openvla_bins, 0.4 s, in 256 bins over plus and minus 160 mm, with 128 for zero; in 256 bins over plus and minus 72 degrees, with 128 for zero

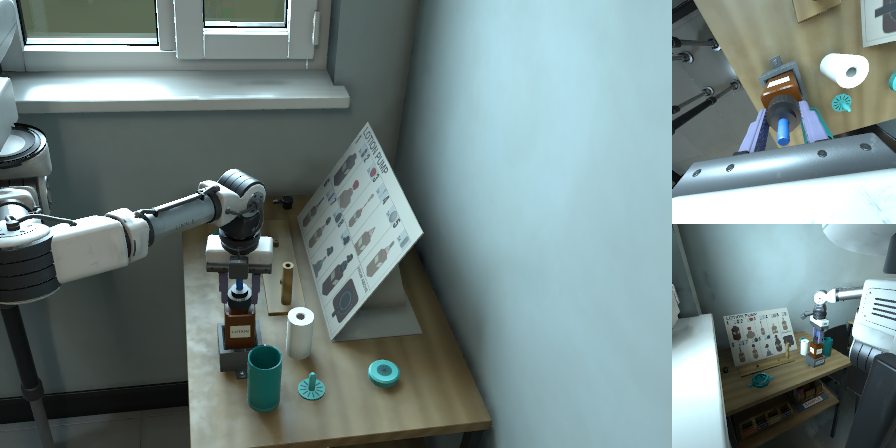R -174 129 1289, -8 80 60, 100 4 9, 42. Base. Camera 1034, 8 -80 -59

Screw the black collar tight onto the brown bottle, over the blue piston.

128 128 128 128 128 128 125 128 128 128
